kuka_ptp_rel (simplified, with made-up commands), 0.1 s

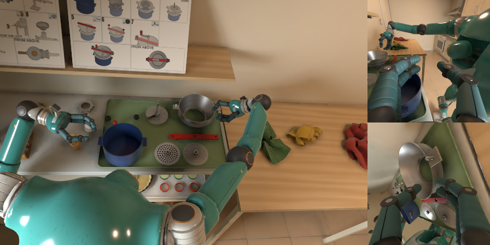R joints 75 46 -24 28 -87 90 -83, 647 -317 113, 19 66 -73, -20 -70 -68, 29, tips 0 -24 145, 12 23 147, -12 23 147. L joints 20 36 16 124 -55 85 -133, 306 151 246, -11 -99 -7, -99 10 4, 34, tips 0 26 146, 12 -25 147, -12 -25 147. Torso joints 474. Base. Camera -162 -180 1033, 61 1 -79, 18 -98 13

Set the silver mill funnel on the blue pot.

R: GRIP(29.8)
L: PTP_REL {A1 -0.01, A2 0.00, A3 0.03, A4 -0.06, A5 0.03, A6 0.04, A7 -0.04}
L: GRIP(33.3)
